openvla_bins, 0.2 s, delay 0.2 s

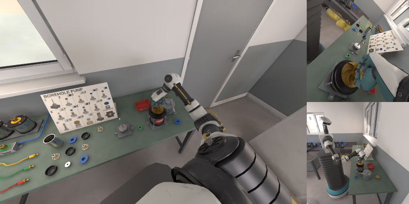R 29 32 731, -1 70 71, -95 22 -23, 3, tips 16 34 106, 19 59 107, 7 45 63, -10 41 57, -22 41 52. Base. Head -35 45. Camera 716, 0 -70 -71

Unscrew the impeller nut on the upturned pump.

130 129 127 128 177 179 21 128 128 128 128 129 128 128 128 131 128 127 131 129 128 129 128 128 128 128 128
